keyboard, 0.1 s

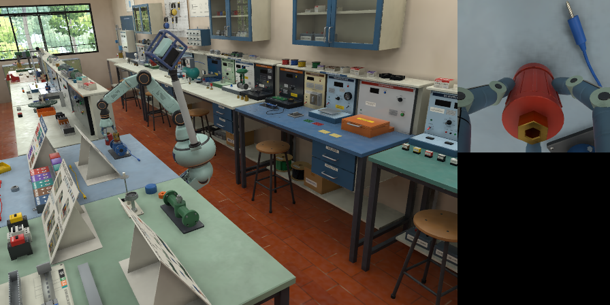R -917 814 2469, 0 100 0, 88 0 -48, 48, tips 0 -32 146, 28 15 146, -28 16 146. Base. Camera 1723, -2 37 93, 100 5 0

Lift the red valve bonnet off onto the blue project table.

> x15 thumb 0 -13 6 index 16 11 9 middle -15 12 9
